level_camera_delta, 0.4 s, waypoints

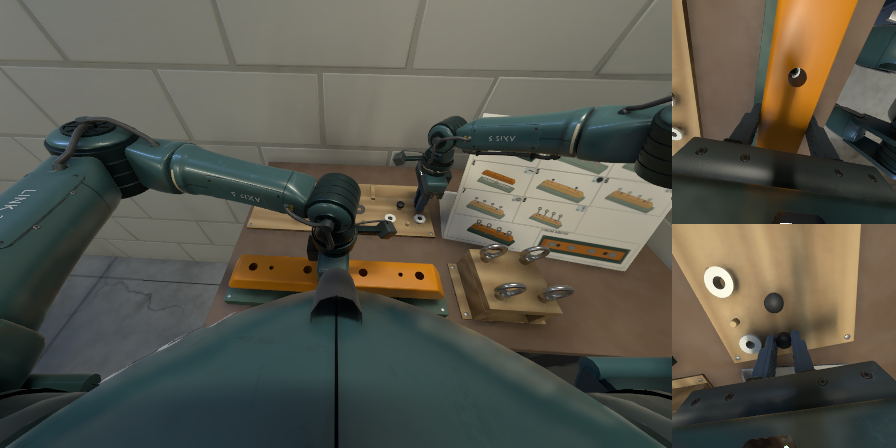R 234 463 435, 0 100 -1, 7 1 100, 21. L -2 420 200, 0 100 0, -6 0 -100, 58. Base. Head 0 52. Camera 1337, 0 79 62, 100 0 0

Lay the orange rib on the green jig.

R500490500500500500492 L500501500500500500515 B500500500 E501500
